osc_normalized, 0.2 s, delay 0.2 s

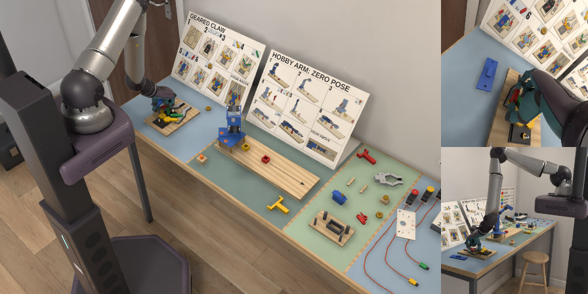R 483 198 27, 0 0 -100, 99 -15 0, 22, tips 17 21 107, 17 72 108, 6 44 67, -10 42 60, -22 41 54. Base. Camera -392 -955 1248, 50 48 -72, 67 -74 -3

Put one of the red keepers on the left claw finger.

[0.000, 0.000, 0.000, 0.000, 0.000, 0.000, 0.58, -0.001, -0.016, 0.001, -0.006, 0.012, 0.006, 0.000, 0.000, 0.000, 0.000, 0.000, 0.000, 0.000, 0.000, 0.000, 0.000, 0.000, 0.000]
